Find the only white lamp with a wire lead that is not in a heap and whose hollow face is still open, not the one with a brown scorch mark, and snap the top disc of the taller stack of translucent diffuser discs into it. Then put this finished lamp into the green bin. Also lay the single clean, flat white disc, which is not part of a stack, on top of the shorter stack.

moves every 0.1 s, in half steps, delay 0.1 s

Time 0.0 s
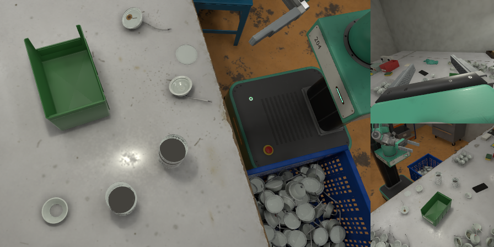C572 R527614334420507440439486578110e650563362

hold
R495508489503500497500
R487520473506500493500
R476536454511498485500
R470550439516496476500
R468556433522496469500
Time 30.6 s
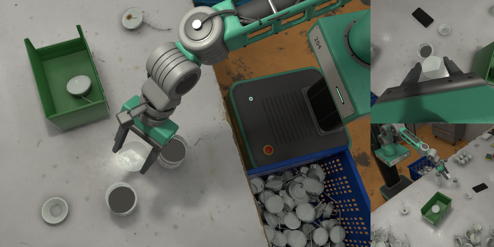C572 R482683281470586458419500558069e582592346

R463530407498490501500
R471540432
R481544456
R491534478
R496518491
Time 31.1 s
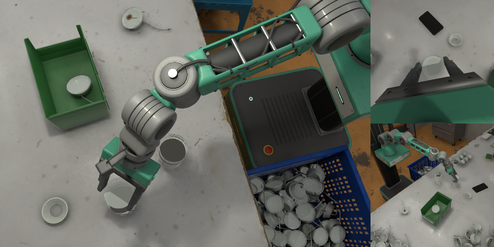C572 R475692263473585456415500553069e573615336

R497508499
R498506501
hold
hold
hold
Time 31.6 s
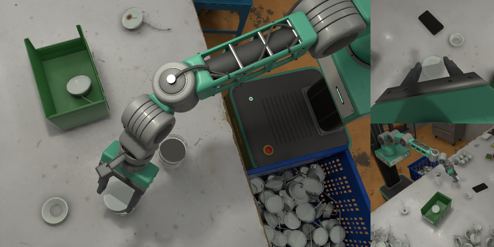C572 R474694262472585456416500554069e572618335

R502514499
R501528497
R501534497
R499526498
R499518498
R500514500
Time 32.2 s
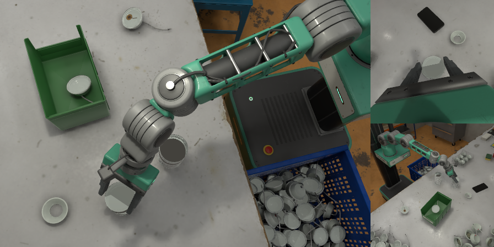C572 R475699261472585456416500554069e572621335

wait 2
R500500500
R500498500
hold
R500498500500500500511
hold
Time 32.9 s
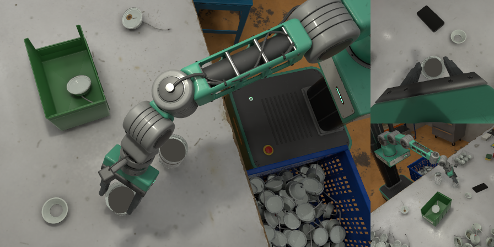C572 R474701261472585456416500554069e572622335

R500500500
hold
hold
hold
R500496500500500500531
R501484502
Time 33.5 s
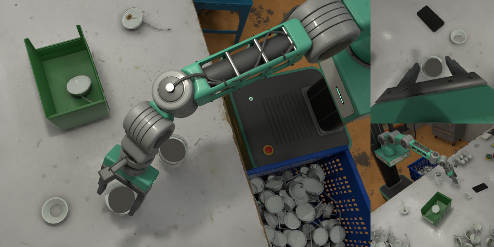C572 R474701261472585456416500554080e572622335

R503466503
R507446512
R513432521
R519426529
R522432532
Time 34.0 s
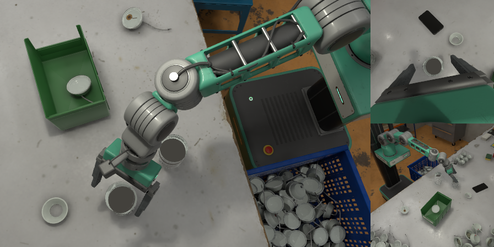C572 R476691264472585456416500554110e574613336

R521444530
R518458527
R511474517
R506484508
R503494503
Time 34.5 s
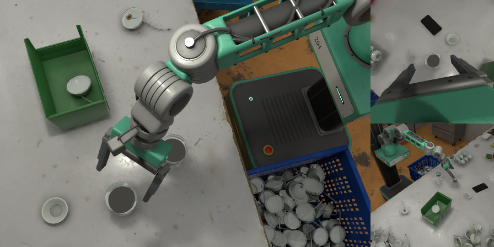C572 R480678270472585455416500554110e579599341

R501496502
hold
hold
hold
hold
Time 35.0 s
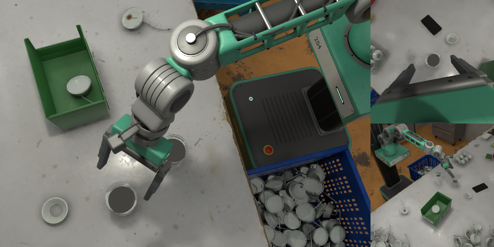C572 R481677271472585456416500554110e579598341

hold
hold
hold
hold
hold
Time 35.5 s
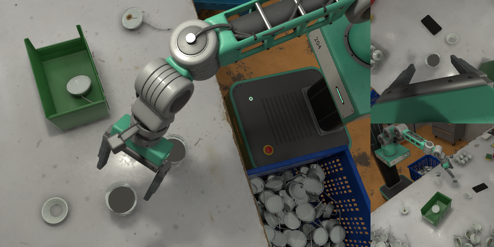C572 R481677271472585456416500554110e579598341

done
